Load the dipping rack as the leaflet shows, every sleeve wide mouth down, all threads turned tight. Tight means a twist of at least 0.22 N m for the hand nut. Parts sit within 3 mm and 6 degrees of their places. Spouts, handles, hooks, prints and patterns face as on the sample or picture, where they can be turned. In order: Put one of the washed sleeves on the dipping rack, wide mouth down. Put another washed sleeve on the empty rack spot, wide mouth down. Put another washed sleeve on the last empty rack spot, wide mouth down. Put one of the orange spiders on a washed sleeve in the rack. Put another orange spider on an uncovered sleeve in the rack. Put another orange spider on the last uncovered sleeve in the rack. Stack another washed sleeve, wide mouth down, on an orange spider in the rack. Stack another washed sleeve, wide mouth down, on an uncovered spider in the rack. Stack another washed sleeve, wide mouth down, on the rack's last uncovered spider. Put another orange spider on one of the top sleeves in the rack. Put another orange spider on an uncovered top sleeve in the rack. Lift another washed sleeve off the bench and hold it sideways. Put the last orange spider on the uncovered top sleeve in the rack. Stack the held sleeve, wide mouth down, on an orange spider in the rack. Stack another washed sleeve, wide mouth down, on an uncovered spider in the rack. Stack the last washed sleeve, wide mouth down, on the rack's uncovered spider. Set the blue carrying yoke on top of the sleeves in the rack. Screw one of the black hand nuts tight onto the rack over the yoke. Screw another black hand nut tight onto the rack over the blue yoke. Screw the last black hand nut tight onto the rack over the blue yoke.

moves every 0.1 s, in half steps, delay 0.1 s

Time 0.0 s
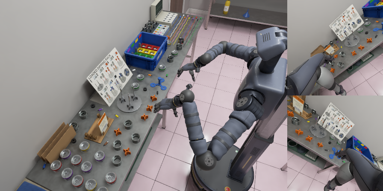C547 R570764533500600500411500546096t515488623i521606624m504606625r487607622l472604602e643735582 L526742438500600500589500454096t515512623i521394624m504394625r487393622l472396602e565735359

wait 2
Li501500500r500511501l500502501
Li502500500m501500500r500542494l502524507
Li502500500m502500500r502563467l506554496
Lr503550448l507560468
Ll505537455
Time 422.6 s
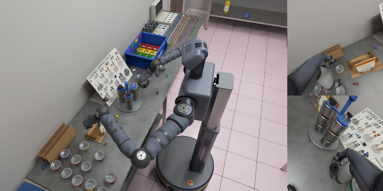C547 R491809563500600500403500476024t515527624i524565625m505568625r490541557l478541552e585749606 L416763432503599510598500480042t515482624i523425625m506424625r490460566l479461559e489728360

R460446514500534500500r499501499
R447450519500536500500
R437450520500536500500
R431448521500536500500
R428448519500536500500
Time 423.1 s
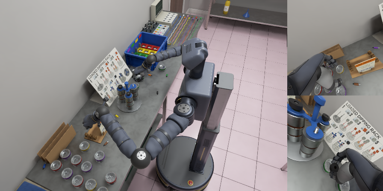C547 R477794568500600499400500509024t515527624i524565625m505568625r490542556l478542551e572755604 L416763432503599510598500480042t515482624i523425625m506424625r490460566l479461559e489728360

R428448518500534500500
R430450517502534499500
R435450513502534499500e417498477
R441454508500532500500e424490477
R456462507500526500500
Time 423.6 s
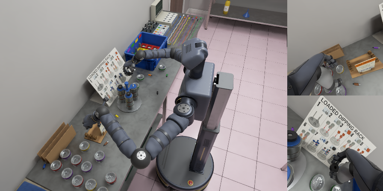C547 R460782571500600499407501537024t515527624i524565625m505568625r490542556l478542551e554757599 L416763432503599510598500480042t515482624i523425625m506424625r490460566l479461559e489728360

R472474504502518499500
R486486503503510501500t502529489m501485494r500501500
hold
hold
hold
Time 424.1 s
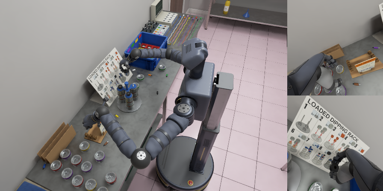C547 R454778572500600500412500548024t515527624i525565625m507568625r490543556l478542551e544756596 L416763432503599510598500480042t515482624i523425625m506424625r490460566l479461559e489728360

hold
hold
R502500499
hold
hold
R500500500
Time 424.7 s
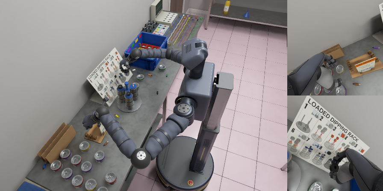C547 R455778572500600500412500548024t515527624i525564625m507568625r490543556l478542551e544756596 L416763432503599510598500480042t515482624i523425625m506424625r490460566l479461559e489728360

hold
B499500500
B492500500
B480500500
B465500499
B453500499
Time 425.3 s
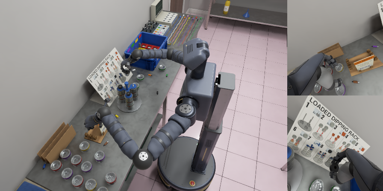C547 R458779571501600500412501548024t515527624i525564625m507568625r490543556l478542551e548756594 L420764431503599510598499480042t515482624i523425625m506424625r490460566l479461559e493728359

B444500499
Rt504529489l500500499 B440500499
B440500499
B444500500
B452500500
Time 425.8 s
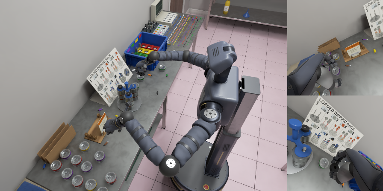C547 R489778562500600500412500548024t515527624i525564625m507568625r490543556l478542551e576756586 L451762422502599510598500480042t515482624i523425625m506424625r490460566l479461559e521728350

B463500500
B477500500
hold
hold
hold
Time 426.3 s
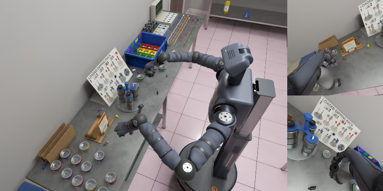C547 R503778558500600500412500548024t515527624i525564625m507568625r490543556l478542551e592756581 L464763418502599510598500479042t515482624i523425625m506424625r490460566l479461559e537728346

hold
hold
hold
hold
hold
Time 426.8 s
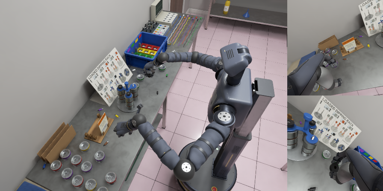C547 R502778558500600500412500548024t515527624i525564625m507568625r490543556l478542551e592756581 L464763418502599510598500480042t515482624i523425625m506424625r490460566l479461559e537728346

R478494487497506499500
R458486471493512498500
R438478457493518498500
R426472448496520499500
R420468442498520501500
